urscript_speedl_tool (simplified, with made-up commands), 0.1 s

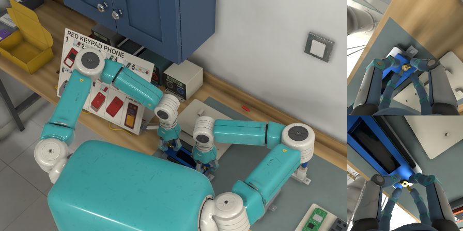R 51 1371 871, 1 100 1, 86 0 -51, 31, tips 0 -21 123, 18 0 122, 0 23 124, -19 0 122. L -72 1368 967, 0 100 0, -72 0 69, 32, tips 0 22 123, 21 0 122, 0 -23 123, -22 0 122. Base. Camera 1426, -3 78 63, 100 4 0

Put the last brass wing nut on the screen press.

right: speedl(in_tool([0.000, 0.000, 0.000, 0.00, 0.00, 0.00]), a=5)
right: rq_move(223)
right: set_thumb([0.000, 0.000, 0.000])
right: set_index([0.000, 0.000, 0.000])
right: set_middle([0.000, 0.000, 0.000])
right: set_ring([0.000, 0.000, 0.000])
left: speedl(in_tool([0.001, -0.001, 0.004, 0.00, 0.00, 0.00]), a=5)
left: rq_move(196)
left: set_thumb([0.000, 0.000, 0.000])
left: set_index([0.000, 0.000, 0.000])
left: set_middle([0.000, 0.000, 0.000])
left: set_ring([0.000, 0.000, 0.000])
set_base([0.000, 0.000, 0.00])
